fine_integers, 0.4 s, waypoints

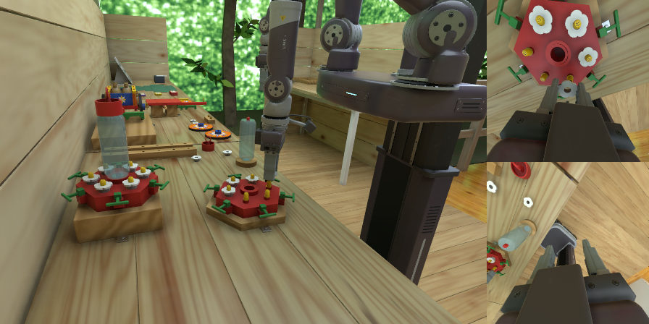R 233 -420 265, 0 0 -100, -57 -82 0, 56. L 341 54 99, 1 0 -100, -44 -90 0, 36. Base. Camera 564 734 405, -20 -91 -37, -98 20 4
23267,-41975,26529,-29939,9402,79,5573,34056,5416,9939,30587,-7123,104,3573,0,0,0

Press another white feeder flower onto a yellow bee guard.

23278,-41960,26513,-29938,9403,74,5573,34113,4771,9370,30583,-7133,103,25,11,-3,-2
